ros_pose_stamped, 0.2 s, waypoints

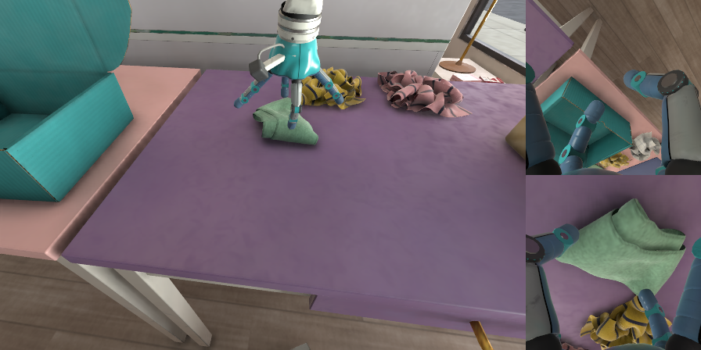R 519 -195 869, 14 -3 -99, 96 -23 14, 79, tips 0 -46 123, 95 0 110, 0 46 123, -96 0 108. L 267 266 1102, 1 1 -100, -94 33 -1, 30, tips 0 22 123, 95 0 110, 0 -21 123, -93 0 111. Base. Head -18 45. Camera 154 -25 1085, 67 -22 -71, -31 -95 0
right_pose: {position: {x: 0.5190, y: -0.1951, z: 0.8694}, orientation: {x: 0.784, y: 0.617, z: 0.045, w: 0.055}}
right_gripper: {position: 0.0794}
right_thumb: {thumb_x: 0.0000, thumb_y: -0.0464, thumb_z: 0.1232}
right_index: {index_x: 0.0949, index_y: 0.0000, index_z: 0.1098}
right_middle: {middle_x: 0.0000, middle_y: 0.0464, middle_z: 0.1230}
right_ring: {ring_x: -0.0964, ring_y: 0.0000, ring_z: 0.1082}
left_pose: {position: {x: 0.2673, y: 0.2663, z: 1.1016}, orientation: {x: -0.579, y: 0.815, z: 0.000, w: 0.008}}
left_gripper: {position: 0.0297}
left_thumb: {thumb_x: 0.0000, thumb_y: 0.0217, thumb_z: 0.1232}
left_index: {index_x: 0.0950, index_y: 0.0000, index_z: 0.1097}
left_middle: {middle_x: 0.0000, middle_y: -0.0213, middle_z: 0.1231}
left_ring: {ring_x: -0.0931, ring_y: 0.0000, ring_z: 0.1113}
base: {forward: 0.0000, left: 0.0000, turn_left: 0.000}
head: {pan: -0.314, tilt: 0.786}

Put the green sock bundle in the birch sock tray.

right_pose: {position: {x: 0.5215, y: -0.1938, z: 0.8454}, orientation: {x: 0.787, y: 0.612, z: 0.048, w: 0.059}}
right_gripper: {position: 0.0791}
right_thumb: {thumb_x: 0.0000, thumb_y: -0.0463, thumb_z: 0.1231}
right_index: {index_x: 0.0962, index_y: 0.0000, index_z: 0.1088}
right_middle: {middle_x: 0.0000, middle_y: 0.0457, middle_z: 0.1228}
right_ring: {ring_x: -0.0957, ring_y: 0.0000, ring_z: 0.1089}
left_pose: {position: {x: 0.2677, y: 0.2662, z: 1.1012}, orientation: {x: -0.582, y: 0.813, z: -0.001, w: 0.008}}
left_index: {index_x: 0.0974, index_y: 0.0000, index_z: 0.1073}
left_middle: {middle_x: 0.0000, middle_y: -0.0214, middle_z: 0.1232}
left_ring: {ring_x: -0.0960, ring_y: 0.0000, ring_z: 0.1085}
base: {forward: 0.0000, left: -0.0001, turn_left: 0.001}
head: {pan: -0.315, tilt: 0.784}
